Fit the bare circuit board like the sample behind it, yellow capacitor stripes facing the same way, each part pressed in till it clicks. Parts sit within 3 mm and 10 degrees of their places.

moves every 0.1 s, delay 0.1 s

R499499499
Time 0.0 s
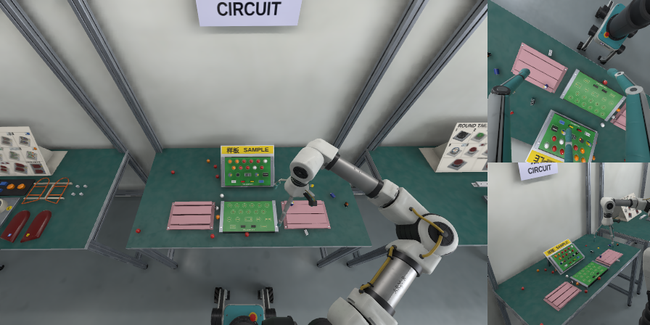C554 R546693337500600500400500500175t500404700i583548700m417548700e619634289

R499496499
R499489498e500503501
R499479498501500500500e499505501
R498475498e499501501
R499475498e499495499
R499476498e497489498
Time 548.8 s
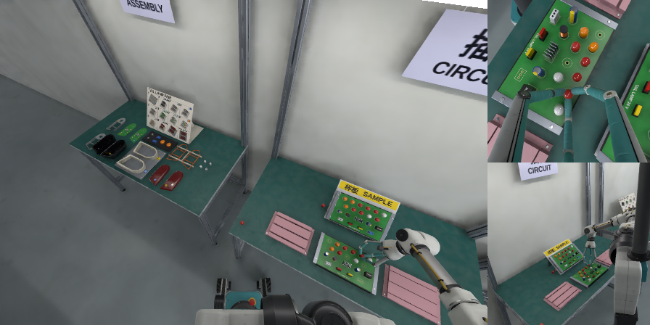C554 R648770303466594503546514588012t500486699i512505698m490505697e642658225

hold
Rt500534485i461480479m537480481
hold
hold
R498503500
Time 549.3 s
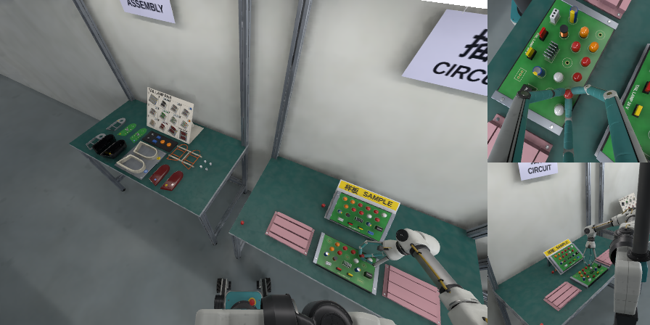C554 R648771303466594503546514588012t500486699i513505698m491505696e643658225

R498501500
R497499500
R497498500
hold
hold
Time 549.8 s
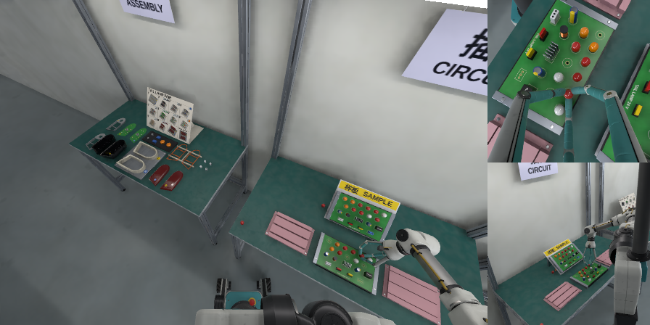C554 R648770303466594503546514588012t500487698i513505698m491505697e642658224

hold
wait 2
R498498500
R498496500500500502500
R499497500498500507500t500532485i460478477m537478479
R500499500497500512500
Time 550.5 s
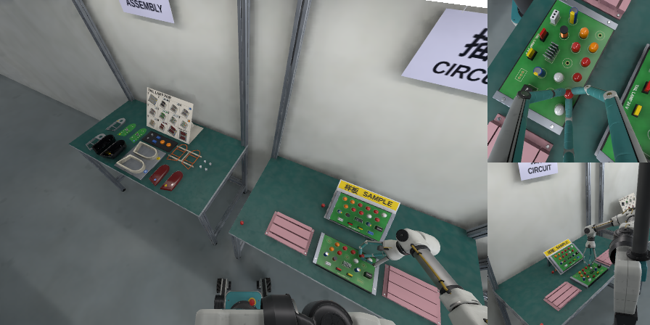C554 R647770302466594502546514588012t500487698i513506699m490506697e641658224

R500500501496500515500
R499500501496500515500
R498500500498500511500
hold
R495500499
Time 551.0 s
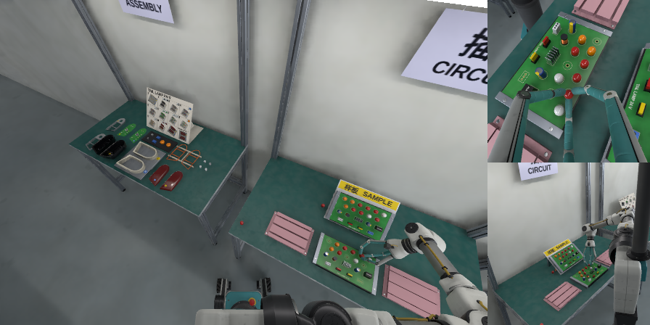C554 R647770302449586498542527587013t500487698i513505699m490506696e642659235

R495501499
R495502499
R495503500
R495504499t500532486i460479477m537479481
hold
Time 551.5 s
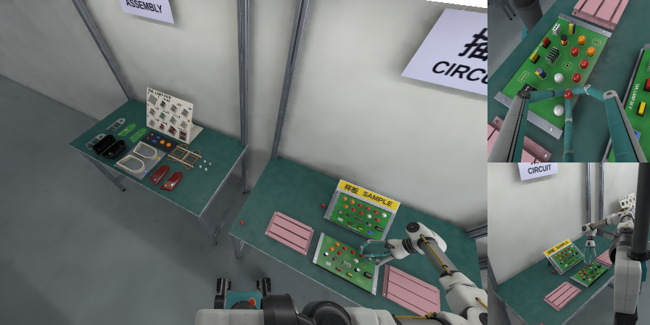C554 R647770303448586499542527587013t500486698i513505699m491505695e642659236

R494504499
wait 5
Rt500533486i459480477m536480483
hold
hold
R494502499
R494501499
R494500499
R495499499
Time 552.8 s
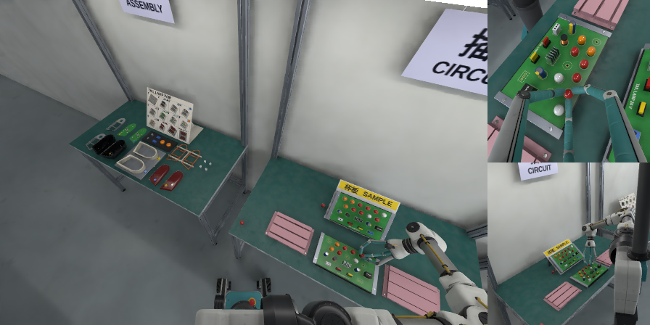C554 R648770303448586499542527587013t500486698i513504699m491505695e643659237

hold
hold
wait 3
R495498500
R494496499
R493497498504500501500
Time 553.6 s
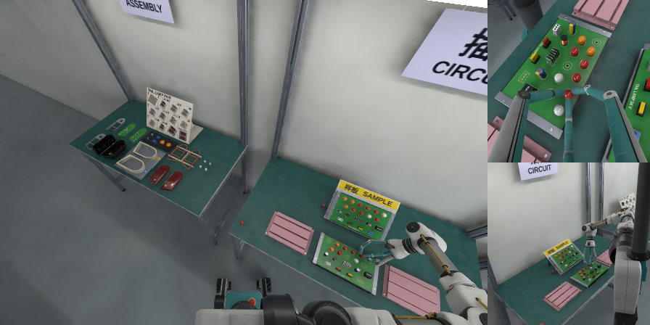C554 R647770303448586499542527587013t500487698i513505699m490506696e642659236

R492498497509500501500e498503485
R492500497509500501500i459478476m537478481e499504488
R493502498e499504497
hold
hold
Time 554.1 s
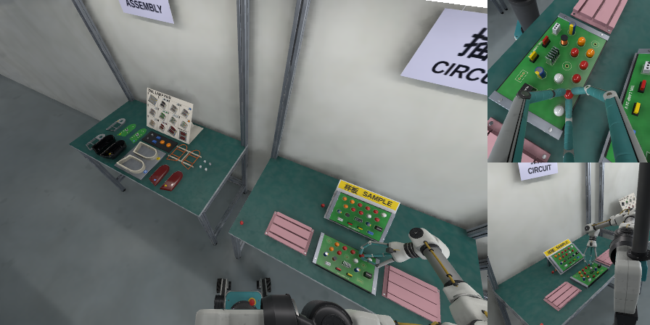C554 R647770303449586506542518589013t500487698i512505698m490506696e641660230

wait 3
R493502501
R492502501
hold
R491502500
hold
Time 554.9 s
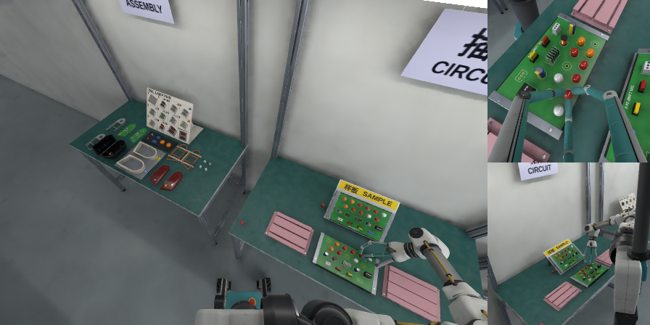C554 R647770303449586506542519589013t500487698i512505698m490506696e642660230

R491502499
R491502498
R492502498
hold
R493502498
R494502499
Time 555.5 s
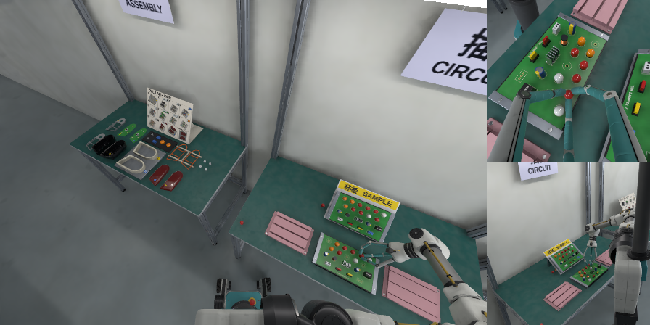C554 R647770303449586507542518589013t500487698i513505698m490506696e641660229

hold
R494502500t500531486i458480475m537479481
R493502500
R492502500
R492503500
R492504499
R492505499
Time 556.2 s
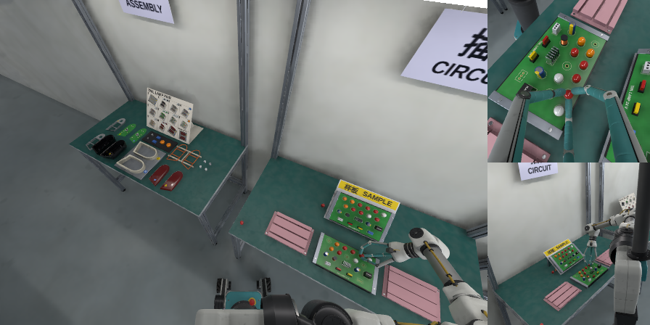C554 R647770303449586507542518589013t500487698i512505698m490506696e642660230

Rt500532485i461479478m538478480
hold
R492505500
hold
hold
hold
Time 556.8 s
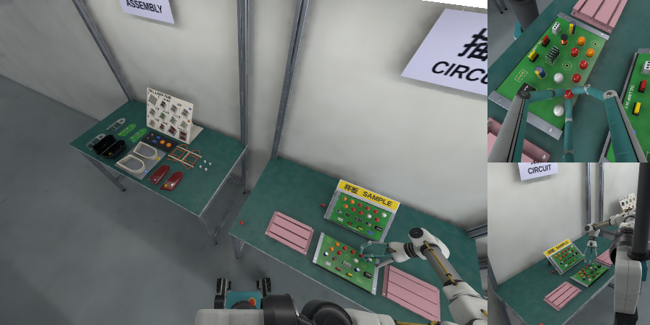C554 R647770303449586507542518589013t500487698i513504698m490506696e642660230

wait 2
R492503499
R492501499
R492500499
R492499499
hold
